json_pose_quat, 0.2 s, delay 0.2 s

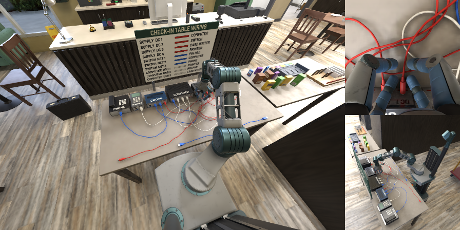R 583 -288 37, -10 0 -100, 69 72 -7, 31, tips 0 -25 158, 26 0 158, 0 25 158, -25 0 158. Base. Head -17 54. Camera 10 141 720, 56 -17 -81, -30 -95 0
{"arm": {"position": [0.583, -0.288, 0.037], "rotation": [0.044, -0.375, -0.926, 0.017], "gripper": 0.031, "thumb": [0.000, -0.025, 0.158], "index": [0.026, 0.000, 0.158], "middle": [0.000, 0.025, 0.158], "ring": [-0.025, 0.000, 0.158]}, "base": [0.000, 0.000, 0.000], "head": [-0.301, 0.941]}

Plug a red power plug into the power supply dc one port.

{"arm": {"position": [0.584, -0.288, 0.029], "rotation": [0.061, -0.375, -0.924, 0.026]}, "head": [-0.300, 0.941]}
